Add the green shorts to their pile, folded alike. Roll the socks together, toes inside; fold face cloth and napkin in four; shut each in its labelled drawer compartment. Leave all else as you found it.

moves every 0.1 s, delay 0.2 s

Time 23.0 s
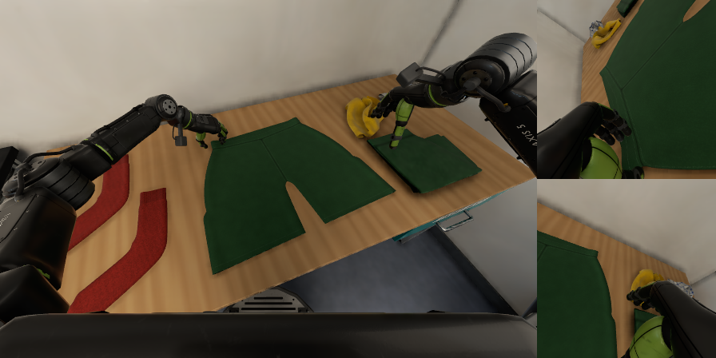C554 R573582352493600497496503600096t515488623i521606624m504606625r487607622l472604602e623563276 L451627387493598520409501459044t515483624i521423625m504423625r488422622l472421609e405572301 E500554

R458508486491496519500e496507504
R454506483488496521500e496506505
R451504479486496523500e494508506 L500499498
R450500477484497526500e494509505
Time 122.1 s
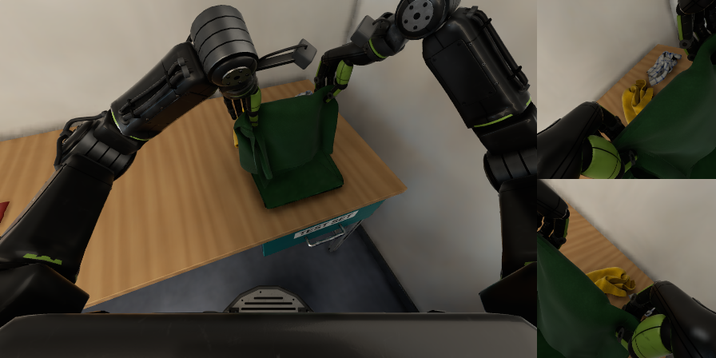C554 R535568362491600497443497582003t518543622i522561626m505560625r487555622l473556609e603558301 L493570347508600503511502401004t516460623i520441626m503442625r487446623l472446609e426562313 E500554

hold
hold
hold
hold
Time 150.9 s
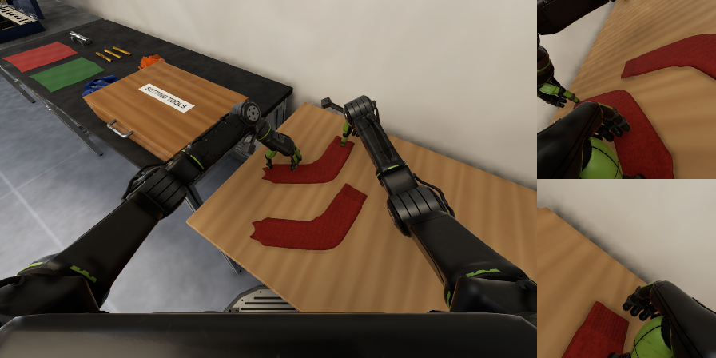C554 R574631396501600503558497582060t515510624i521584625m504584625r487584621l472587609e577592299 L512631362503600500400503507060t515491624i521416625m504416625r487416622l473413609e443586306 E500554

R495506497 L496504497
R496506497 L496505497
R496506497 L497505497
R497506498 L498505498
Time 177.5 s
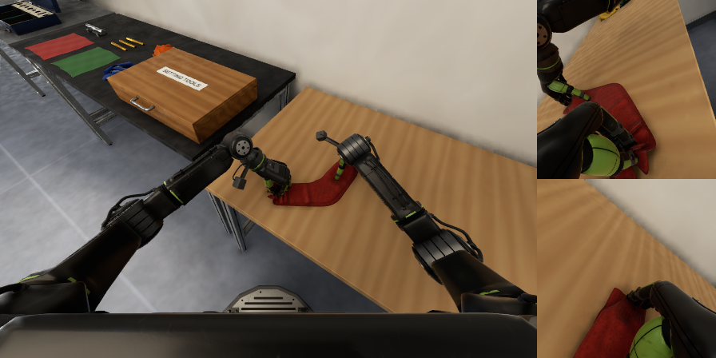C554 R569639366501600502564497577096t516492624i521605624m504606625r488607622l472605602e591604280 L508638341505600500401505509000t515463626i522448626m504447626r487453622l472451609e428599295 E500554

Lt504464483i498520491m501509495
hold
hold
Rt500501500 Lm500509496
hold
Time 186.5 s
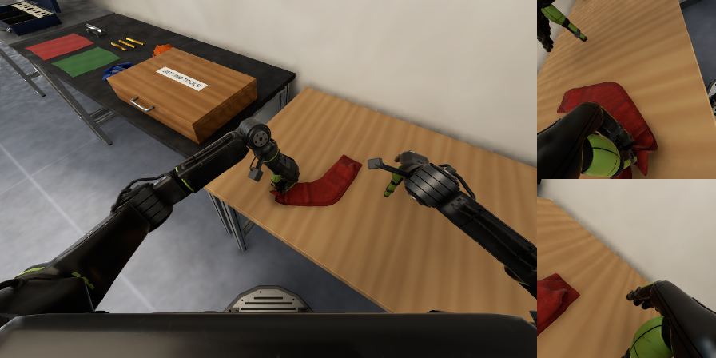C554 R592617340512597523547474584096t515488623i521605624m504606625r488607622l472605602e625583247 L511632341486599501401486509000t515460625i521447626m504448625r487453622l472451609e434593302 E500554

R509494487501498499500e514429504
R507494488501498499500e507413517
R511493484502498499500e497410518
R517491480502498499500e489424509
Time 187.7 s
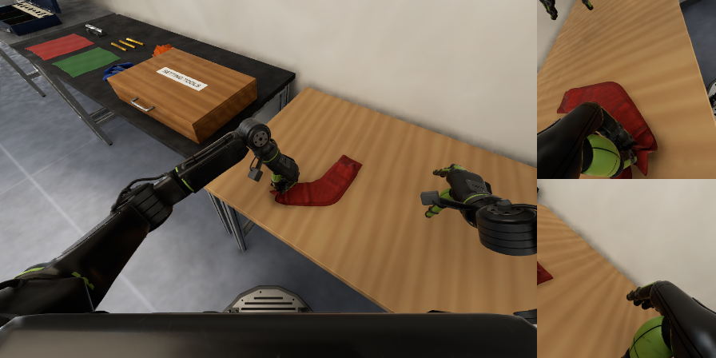C554 R609610321515594531540466585096t515488623i521605624m504606625r488607622l472605602e630520245 L510632341486599501401486509000t515460625i521447626m504448625r487453622l472451609e434593302 E500554

L509496498501500508500
L511496498501500510500
L513495498501500511500
R499499499 L512496498502499511500
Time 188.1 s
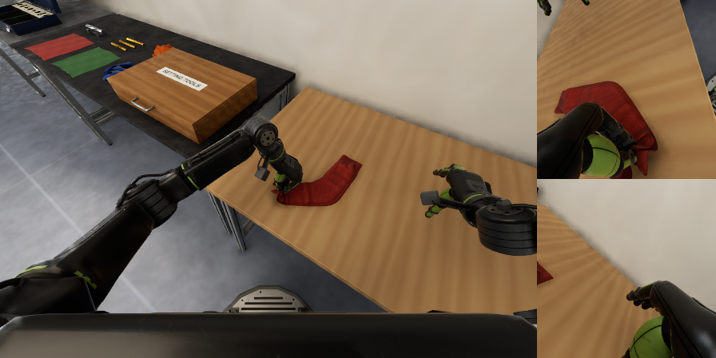C554 R609610321515594530540466585096t515488623i521605624m504606625r488607622l472605602e630520245 L513631341479598502403479509000t515460625i521447626m504448625r487453622l472451609e438591304 E500554

L512498498502500511500
L511499498501500511500e526482509
L512500498501500512500e526476510
L512501498502500511500e527479507
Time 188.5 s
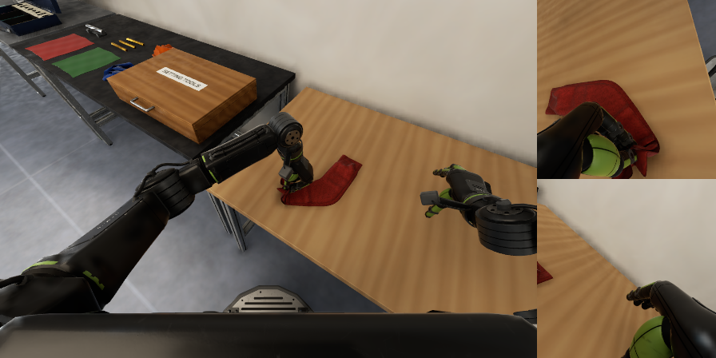C554 R609610321515594530540466585096t515488623i521605624m504606625r488607622l472605602e630520245 L518630340462593504408462508000t515460625i521447626m504448625r487453622l472451609e449586307 E500554

L512503498502500511500e529481503
L511504498501500511500e532481501
L510505499501500510500e533484498
L509505499501500509500e533489494
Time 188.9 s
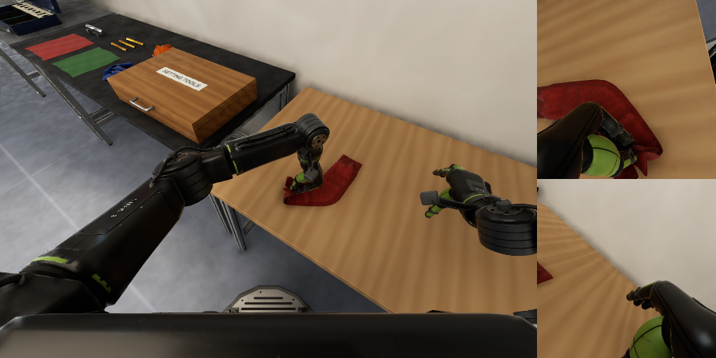C554 R609610321515594530540466585096t515488623i521605624m504606625r488607622l472605602e630520245 L523631339446584505416446507000t515460625i521447626m504448625r487453622l472451609e460576310 E500554

L508506498501500508500
L506507498501500507500
L504506498501500506500
L502503499501500504500
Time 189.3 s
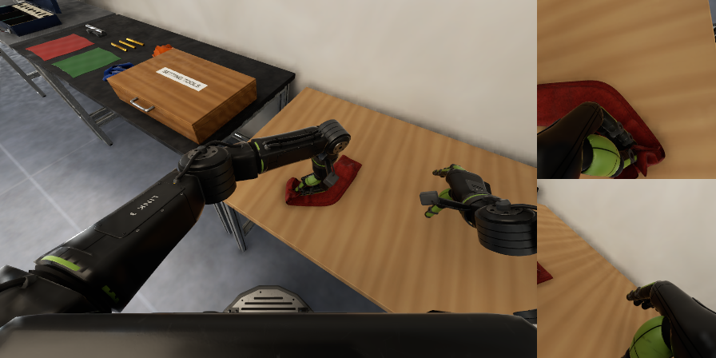C554 R609610321515594530540466585096t515488623i521605624m504606625r488607622l472605602e629521245 L526633339435576506424435507000t515460625i521447626m504448625r487453622l472451609e474572308 E500554

hold
hold
hold
hold
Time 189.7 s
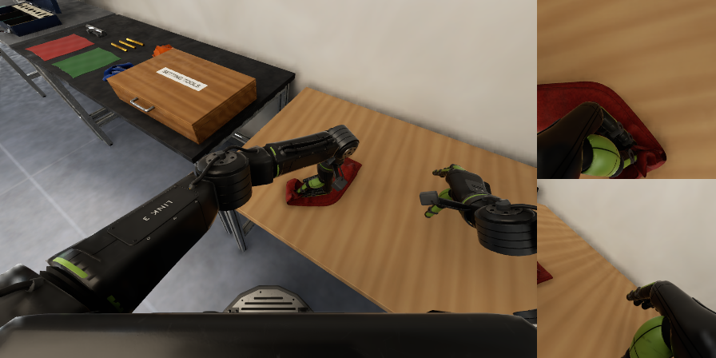C554 R608610321515594530540466585096t515488623i521605624m504606625r488607622l472605602e629521245 L528635339430571506430429506000t515459625i521447626m504448625r487453622l472451609e480571305 E500554

L498499499t504468484
Lt503475489i499515494m500505497r500498500l500498500
L497498499t501493496i500502498m500498499r500493500l499494500
Lt500502499i500497499m500496500r500490501l500492500
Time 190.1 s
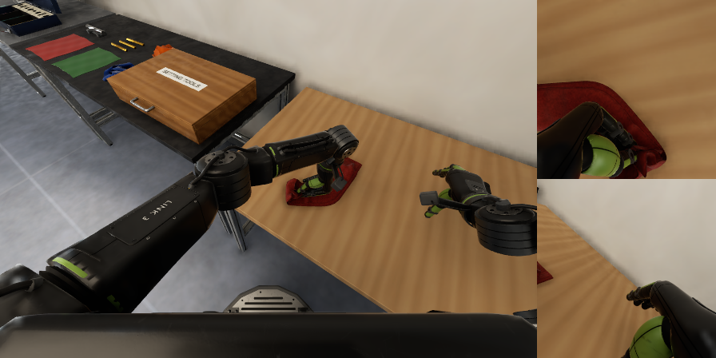C554 R608610321515594530540466585096t515488623i521605624m504606625r488607622l472605602e629521245 L528635339430571506429430506000t515460625i521447626m504448625r487453622l472451609e480571305 E500554

L497497499t500511500i498490499m501489500r500488500l500485500e499496502
L498496498t500509500i499493499m500493500r500493500l501493500
L498495499t500512500i499488499m500490500r501493499l500491500
L500494499t500505500i500495500m500496500r500494500
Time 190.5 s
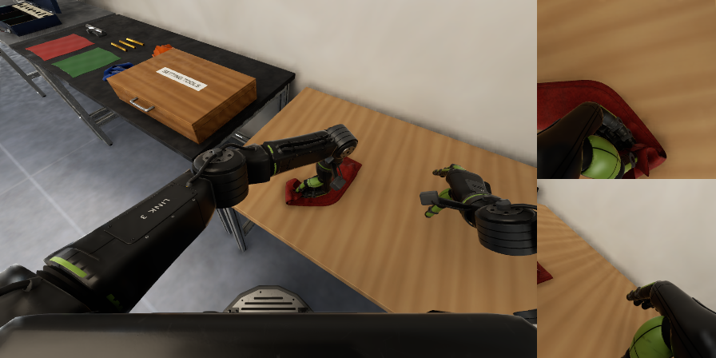C554 R609610321515594530540466585096t515488623i521605624m504606625r488607622l472605602e629520245 L527635339430571506429429506009t515465624i521441625m504440625r487441622l472439610e479570306 E500554

L506490498t500506500i500494500m500495500r500492500l500493500
L507491497
hold
hold
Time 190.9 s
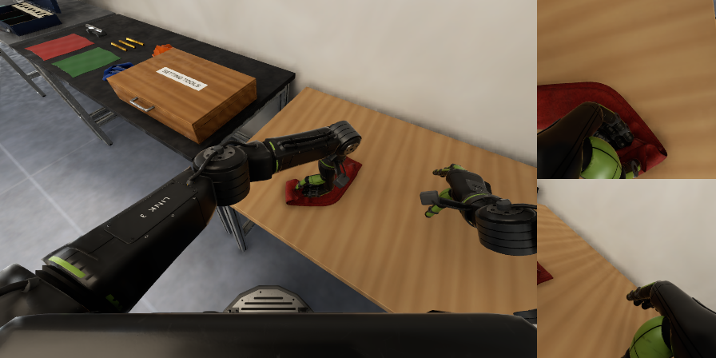C554 R609610321515594530540466585096t515488623i521605624m504606625r488607622l472605602e629520245 L529632339430571506429430506025t515473624i521433625m504433625r487433622l472431610e480569306 E500554

hold
hold
hold
hold
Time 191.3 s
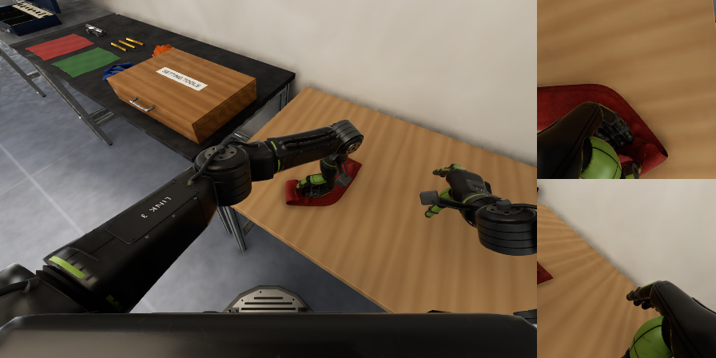C554 R609610321515594530540466585096t515488623i521605624m504606625r488607622l472605602e629520245 L529631339430571506429430506028t515475624i521432625m504432625r487431622l473430609e480568306 E500554

L498498498
hold
L498499499
hold
hold
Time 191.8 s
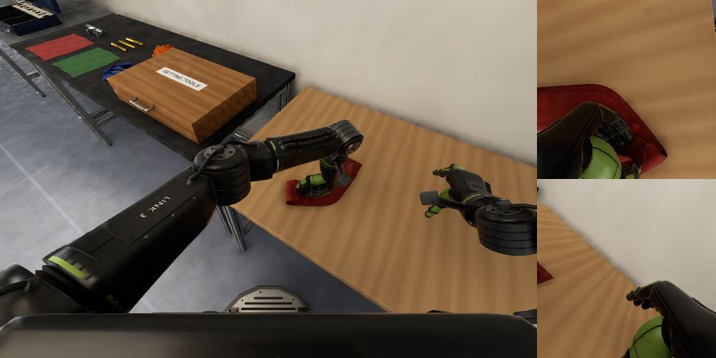C554 R609610321515594530540466585096t515488623i521605624m504606625r488607622l472605602e629520245 L529631339430571506429430506028t515475624i521432625m504432625r487431622l473430609e480569306 E500554

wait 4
L499497500500500496500t500502500i500498500m500498500r500498500l500498500
L498494500499500493500t500503500i500497500m500497500r500497500l500496500e486496508
L496491500499500489500e476498512
L496490501499500485500t500503500i500498500m500497500r500497500l500497500
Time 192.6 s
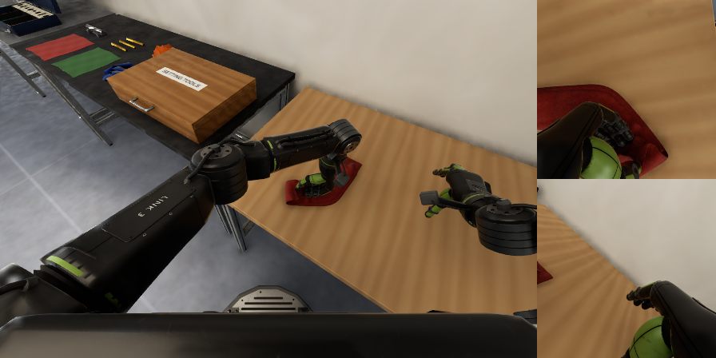C554 R608610321515594530540466585096t515488623i521605624m504606625r488607622l472605602e629520245 L529631339433574506427432506030t515475624i521431625m504431625r487430622l472429609e478569307 E500554

L495489501498500484500e466501510
L494489501498500484500i500498500m500498500l500498500e467497510
L494490501498500484500e467496508
L494491499498500484500t501502500m500499500r500499500e468497506
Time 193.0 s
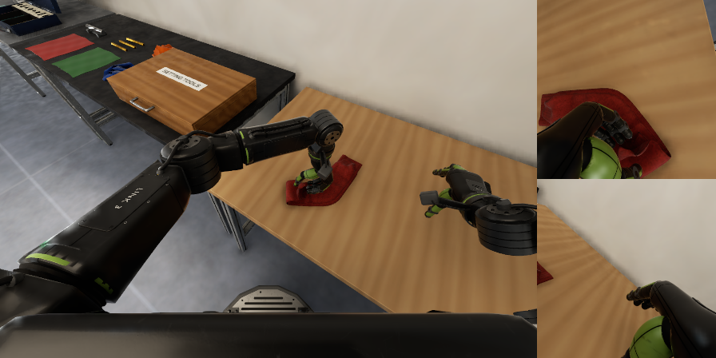C554 R609610321515594531540466585096t515488623i521605624m504606625r488607622l472605602e630520245 L528627340450587505414450508036t514479624i521428625m504428625r487427622l472425610e465569312 E500554

L493491499498500484500m500499500
L491492499498500484500i500499500m500498500r500498500l500499500
L490492499498500484500
L489493500498500484500t500502500i500498500l500498500
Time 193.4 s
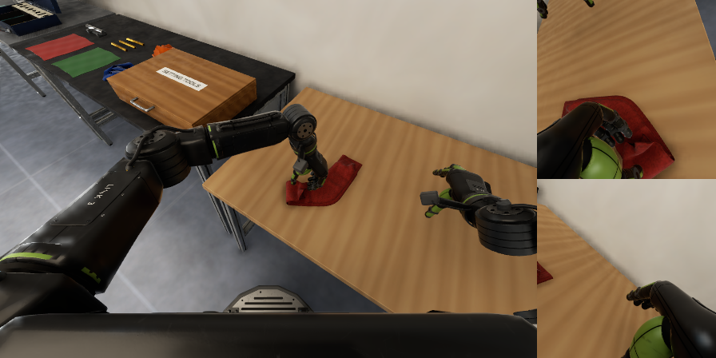C554 R609610321515594530540466585096t515488623i521605624m504606625r488607622l472605602e630520245 L527624340473596503404473509039t515480624i521427625m504426625r487426622l472424610e449568315 E500554

L489495500498500484500
L490497499499500484500m500499500r500499500
L490499499499500484500
L488500500498500484500l500499500
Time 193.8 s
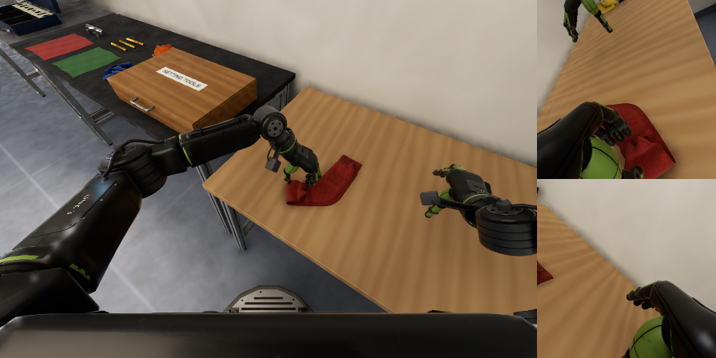C554 R609610321515594530540466585096t515488623i521605624m504606625r488607622l472605602e630520245 L524621340497600500400497509042t515482624i521425625m504425625r487425622l472422610e435574312 E500554

L487501500498500484500
L487502500498500484500i500499500m500499500r500499500
L487502500498500484500
L486503501498500485500t500501500
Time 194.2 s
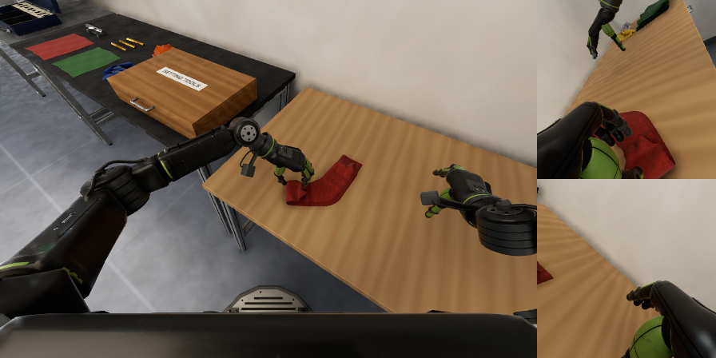C554 R609610321515594530540466585096t515488623i521605624m504606625r488607622l472605602e630520245 L520622341519598499402519509043t515482624i521425625m504424625r487424622l472422610e425583306 E500554

L486504501499500486500e488515485
L488504500499500488500
L491503500499499491500
L494502499499500494500
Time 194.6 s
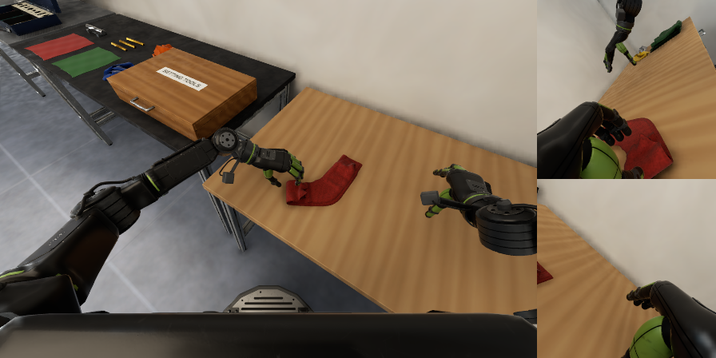C554 R609610321515594530540466585096t515488623i521605624m504606625r488607622l472605602e630520245 L515623341543590496410543509044t515483624i521424625m504423625r487423622l472421610e418591298 E500554

L496501499500500497500
hold
hold
hold
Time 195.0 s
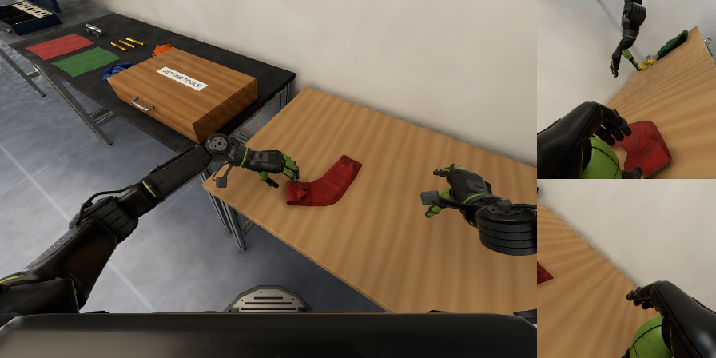C554 R609610321515594530540466585096t515488623i521605624m504606625r488607622l472605602e630520245 L513624341550587496414550508044t515483624i521424625m504423625r487423622l472421610e417595294 E500554

hold
L498498499 B500500498
L496498498 B501500496
L494499498500499500500 B502499495
L493500498 B502499494
L492499498500498499500 B502499492
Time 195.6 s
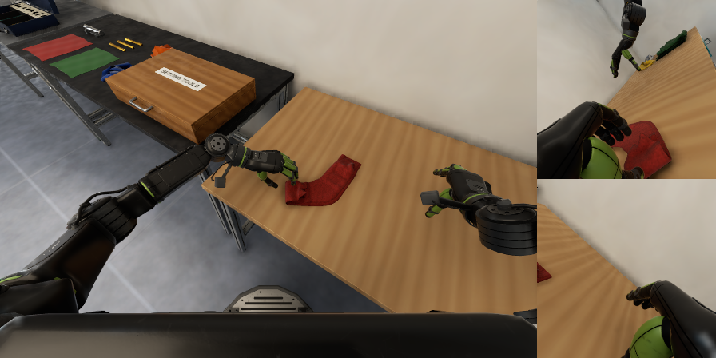C554 R609610321515594531540466585096t515488623i521605624m504606625r488607622l472605602e630520246 L512624341550587496414550508044t515483624i521424625m504423625r487423622l472421610e416594294 E500554

L490499497500497499500 B502499490
L488499496500497500500 B503499488
L487499496500498500500 B504499486
L486499496500497500500 B504498485
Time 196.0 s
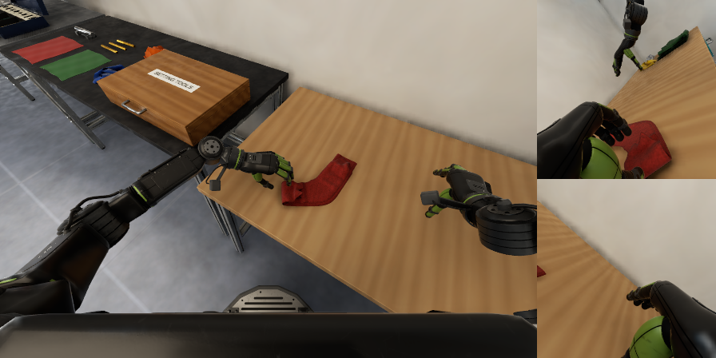C554 R609610321515594530540466585096t515488623i521605624m504606625r488607622l472605602e630520246 L508624340550586498414550505044t515483624i521424625m504423625r487423622l472421610e412595291 E500554

L486499496500497500500 B504498484
L485499495500497500500 B504498483
L483499493500496500500 B504498482
L482499493500496500500 B505498481
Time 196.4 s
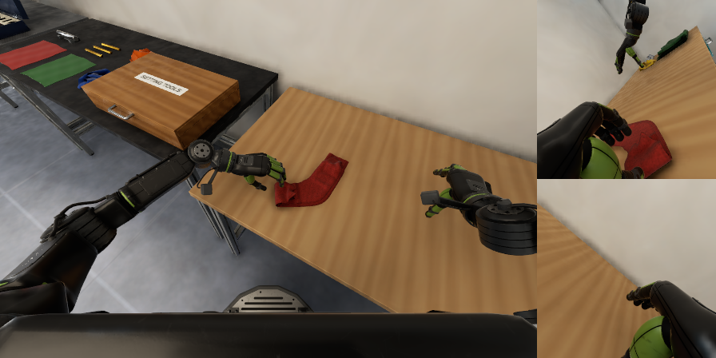C554 R609610321515594530540466585096t515488623i521605624m504606625r488607622l472605602e630520246 L502624339550587500413550501044t515483624i521424625m504423625r487423622l472421610e407595287 E500554

L481499493500496500500 B506498480
L481499493500496500500 B506498479
L480499493500496500500 B505498478
L480499491500496500500e482493485 B505497477
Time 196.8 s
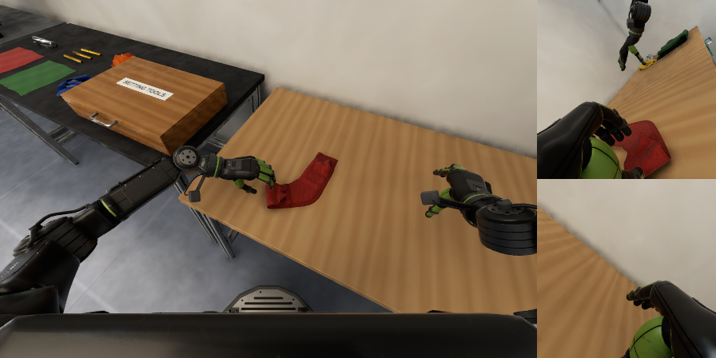C554 R609610321515594531540466585096t515488623i521605624m504606625r488607622l472605602e630520246 L496624337550587503413550496044t515483624i521424625m504423625r487423622l472421610e400594283 E500554

L480499490500495499500e482492484 B506497477
L480499490500495500500 B506498476
L479500491499495500500 B506498476
L479499490500495500500 B506497476
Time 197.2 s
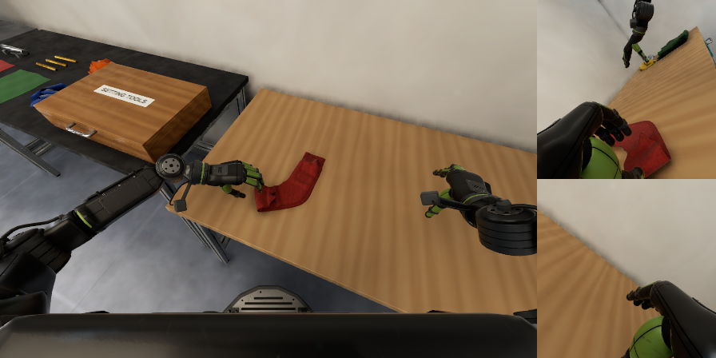C554 R609610321515594531540466585096t515488623i521605624m504606625r488607622l472605602e630520246 L486624333550586507414550489044t515483624i521424625m504423625r487423622l472421610e391592274 E500554

L480499489500496500500 B507497476
L481499489500496500500 B507497476
L481499489500495500500 B506498477
L481499489500495500500 B505498477
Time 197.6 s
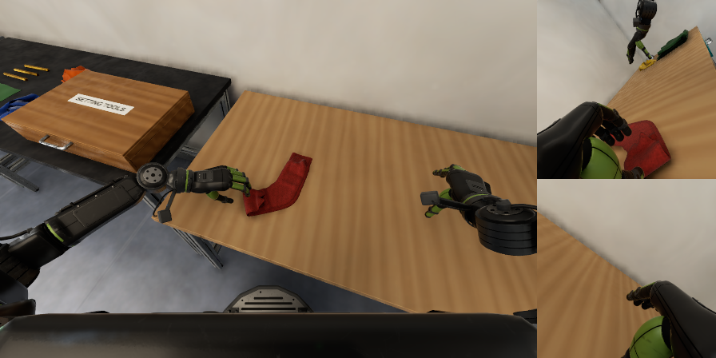C554 R609610321515594531540466585096t515488623i521605624m504606625r488607622l472605602e630521246 L477624329549587510415550483044t515483624i521424625m504423625r487423622l472421610e384589266 E500554

L482499488500496499500 B506497477
L483499488500496499500 B506497478
L484500490500496500500 B505498479
L485500490500496500500 B505498480
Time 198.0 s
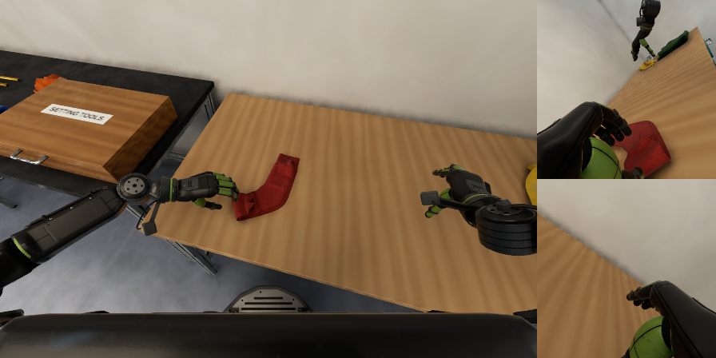C554 R609610321515594531540466585096t515488623i521605624m504606625r488607622l472605602e631521246 L470624325549586513417550477044t515483624i521424625m504423625r487423622l472421610e379584259 E500554

L485499489500496500500 B505498480
L486499489500496500500 B505498481
L487500490500497500500 B505498483
L488500491500497500500 B504498484
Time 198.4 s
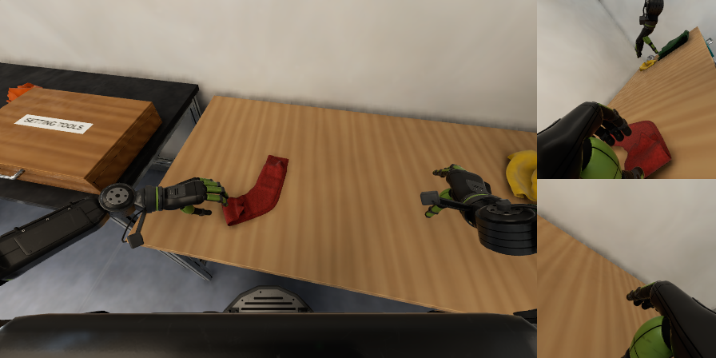C554 R609610321515594531540466585096t515488623i521605624m504606625r488607622l472605602e630521246 L463624321548586517418550472044t515483624i521424625m504423625r487423622l472421610e374579251 E500554

L489499492500497500500 B503498485
L491499492500497500500 B503499487
L492499492 B503499489
L492499494500498500500 B503499490
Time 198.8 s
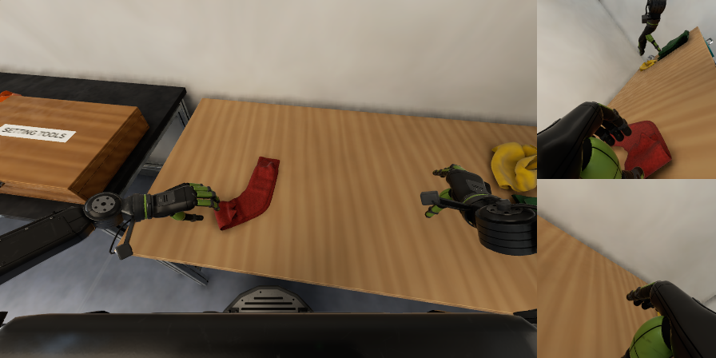C554 R609610321515594531540466585096t515488623i521605624m504606625r488607622l472605602e630521246 L457624317546586519420550468044t515483624i521424625m504423625r487423622l472421610e371573245 E500554

L494500495 B503499491
L496500496499499500500 B502499493
L496500497 B501499495
R500499499 L497499497500499500500 B501500497
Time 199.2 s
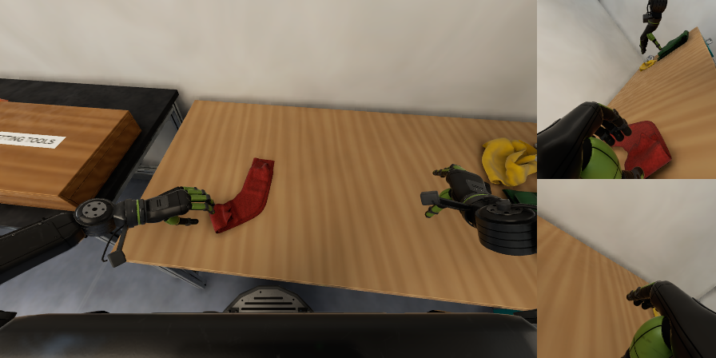C554 R609610321515594531540466585096t515488623i521605624m504606625r488607622l472605602e630521246 L455624314546586520421550465044t515483624i521424625m504423625r487423622l472421610e370569242 E500554

hold
hold
hold
hold
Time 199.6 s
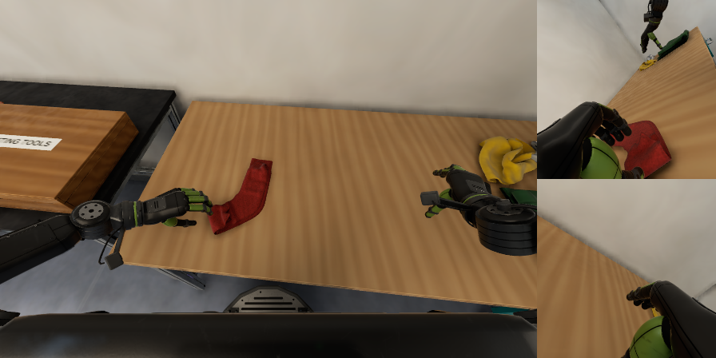C554 R609610321515594531540466585096t515488623i521605624m504606625r488607622l472605602e630521246 L454624313546587521421550464044t515483624i521424625m504423625r487423622l472421610e369568242 E500554

hold
L502502501500500501500
L503504502499500502500t500499500r500502500l500501500
L505507504499500503500t500494500i500502500m500502500
L507509505498500505500t500497500i500503500m500503500r500503500l500503500
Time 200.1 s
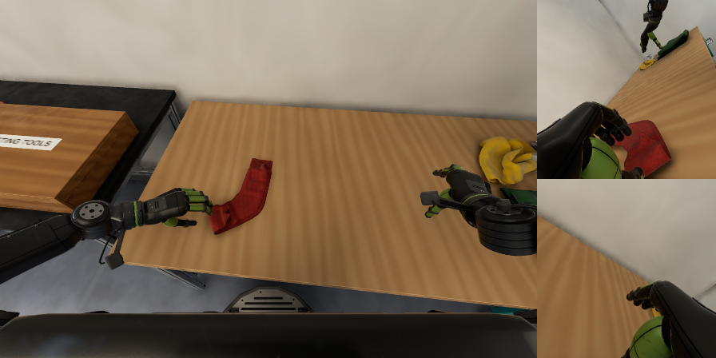C554 R609610321515594531540466585096t515488623i521605624m504606625r488607622l472605602e630520246 L454625314545587520421549464044t515483624i521424625m504423625r487423622l472421610e370568242 E500554

L507510505498500506500t500492500i500504500
L507511505498500505500t500500501m500503500r500502500l500502500
L506512503498500504500t500494500i500503500
L505512502498500504500t500502500i500500501
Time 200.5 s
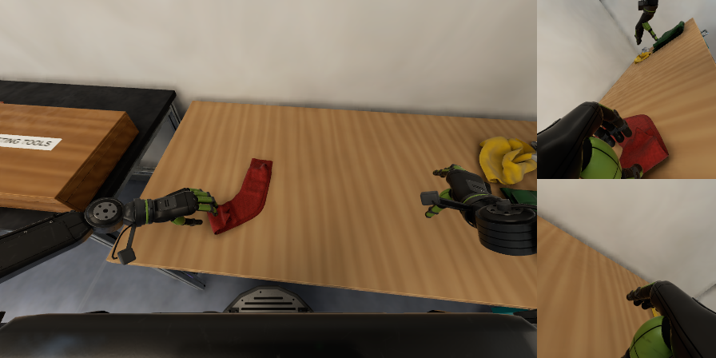C554 R609610321515594531540466585096t515488623i521605624m504606625r488607622l472605602e630520246 L457629315539590518418543463037t515478624i521427625m504426625r487426622l472424610e371571247 E500554

L504511501
L502509501i500499500
L501507500
L501505499
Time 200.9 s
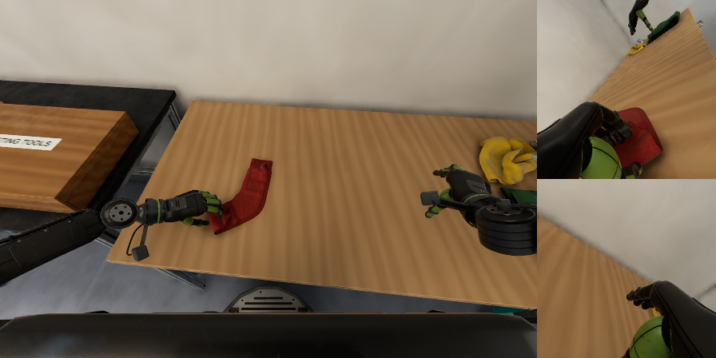C554 R609610321515594531540466585096t515488623i521605624m504606625r488607622l472605602e630520246 L459634317534593515416538462034t515477624i521428626m504428625r487427622l472424610e373575250 E500554

hold
L500500500
L499500500
hold
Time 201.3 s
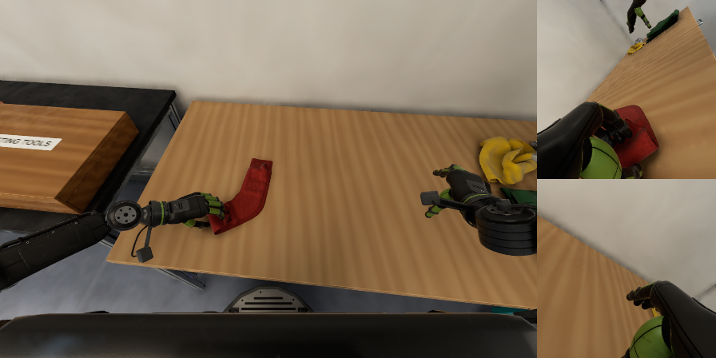C554 R609610321515594531540466585096t515488623i521605624m504606625r488607622l472605602e630520246 L459637317534593515416538462036t515478624i521428625m504428625r487427622l472424610e374577250 E500554

Lt500501500
hold
hold
L500500500t499502501
L501500501
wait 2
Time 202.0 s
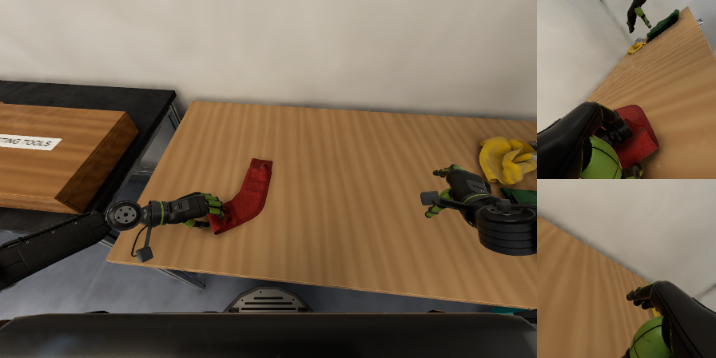C554 R609610321515594531540466585096t515488623i521605624m504606625r488607622l472605602e630520246 L459637317534593515416538462035t516478624i521428625m504428625r487427622l472424610e374577250 E500554

hold
Lt499502500
hold
Lt499497499i500501500r500506500l500506500
L501502501t500491498i500504499m500502499
L502502501t501483497i500508499m500504499
L502501501t502476493i500512497m500507498
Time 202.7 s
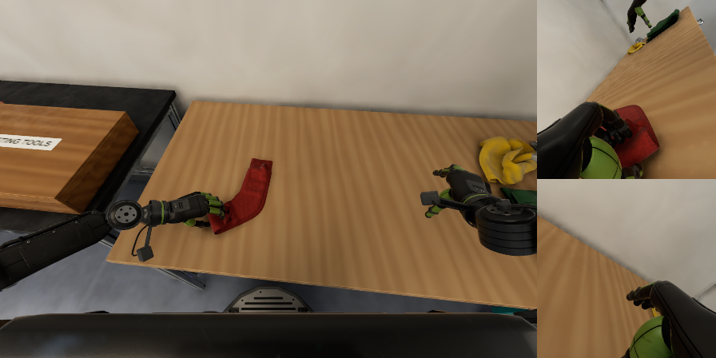C554 R609610321515594531540466585096t515488623i521605624m504606625r488607622l472605602e630520246 L459637317534593515416537462034t515477624i521428625m504428625r487430622l472428610e374577251 E500554

L502500501t503475491i500513497m500508498r500502500l500502500
Lt502482493i500511497m500508499r500504500l500504500
L502500500t501487495i499511497l500504500
L502500500m501506499r500504500l500504500
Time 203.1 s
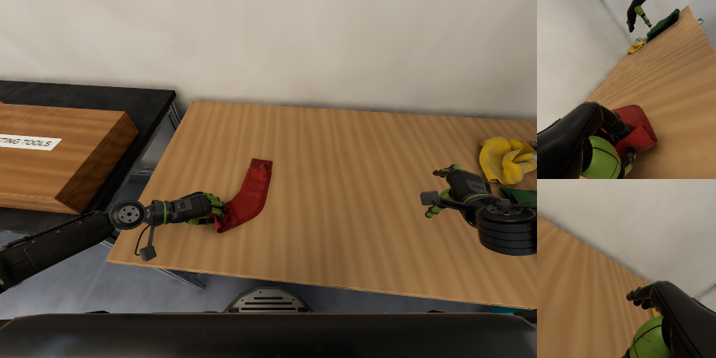C554 R609610321515594531540466585096t515488623i521605624m504606625r488607622l472605602e630520246 L461638318534593515416538462006t517457619i521437624m504435623r487434622l472431610e374578251 E500554

L502500501t501486494i499513497m501506499r500504500l501504500
Lt501487495i500512497l501504500
L502500500t502484493i500514496m500507498r500503500
L502501500t502483492i500514495r500503500l500503500
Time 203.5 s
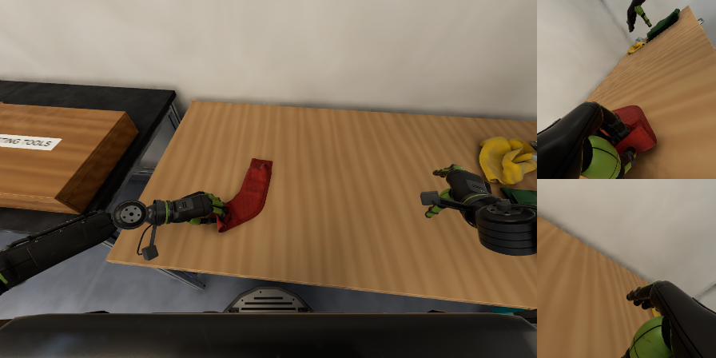C554 R609610321515594531540466585096t515488623i521605624m504606625r488607622l472605602e630520246 L461638318534593515416538462005t517457620i520437624m504437624r487439622l472437610e375579252 E500554

L502501501t502482492i500515495m500508498
L502501501
L502501501t501481491i499516495r500501500l500501500
L502501501t501480491m500508497r500502500l500502500
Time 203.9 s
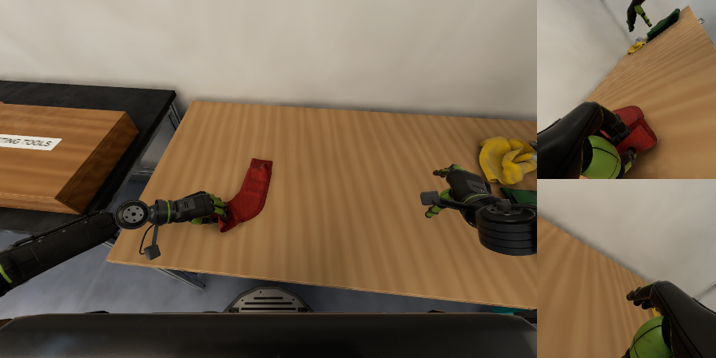C554 R609610321515594531540466585096t515488623i521605624m504606625r488607622l472605602e630520246 L462638319534593515416538462004t517457621i521438625m504439625r487442622l473440610e375580252 E500554

Li499517494
Li499517494
Lt501479490m501509497r500502499l500501500
hold
Li499518494
Ll500501500
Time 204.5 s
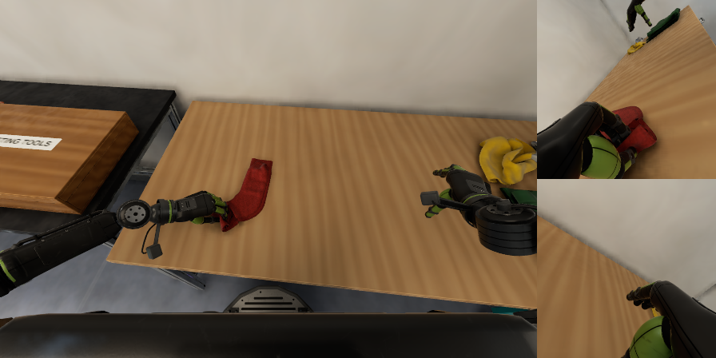C554 R609610321515594531540466585096t515488623i521605624m504606625r488607622l472605602e630520246 L463638319534593516416538462003t517457622i521438625m504440625r487444622l472442610e376581253 E500554

Lt501478489i499518493m500509496
Li499518493r500502500
hold
hold
hold
hold
Ll500501500
Lm501509496
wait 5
L501498500499500503500
L501495500497500506500
L501491500496500508500e499491513
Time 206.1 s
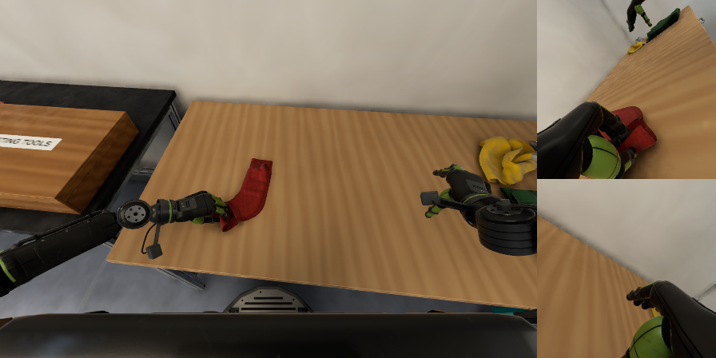C554 R609610321515594531540466585096t515488623i521605624m504606625r488607622l472605602e630520246 L463638319534593516416538462003t517457622i520438626m504440625r487445622l472444610e376581253 E500554

L502489501495500510500
L502488501495500512500i500518493
L502489501495500512500
L502490502495500512500
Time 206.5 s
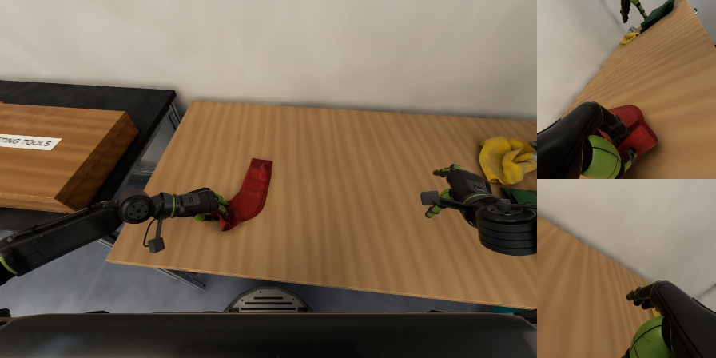C554 R609610321515594530540466585096t515488623i521605624m504606625r488607622l472605602e630520245 L463635319523597510412525460003t517457622i520438626m504440625r487446622l472444610e375578258 E500554

L503492502495499512500
L505493502495499511500t501477489
L507493503495499511500
L508494504495499512500i498518493
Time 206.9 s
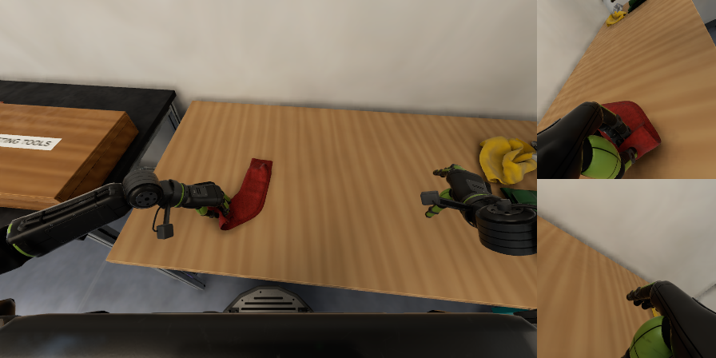C554 R609610321515594531540466585096t515488623i521605624m504606625r488607622l472605602e630520245 L464631319505600502409505458003t517457622i522439626m504441625r487446622l472444610e379579265 E500554

L509494504494499512500m500509496
L510495504494499511500t501476488
L510496505495499511500
L509497504495499512500
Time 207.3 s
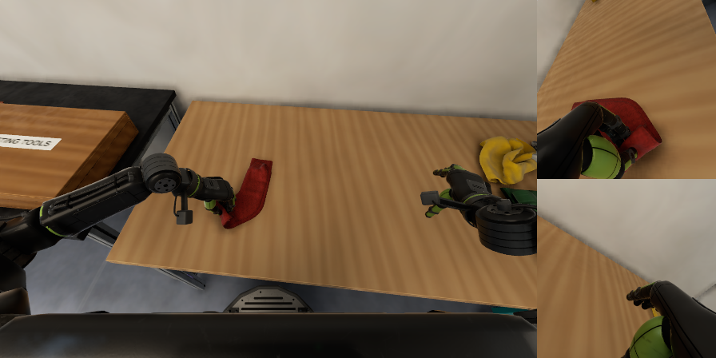C554 R609610321515594530540466585096t515488623i521605624m504606625r488607622l472605602e630520245 L467629321487599494411486457003t517458622i520439625m504441625r487446622l472444610e386582276 E500554

L509498504495499512500
L509500505495499511500
L509502505494499511500
L509503505494498511500
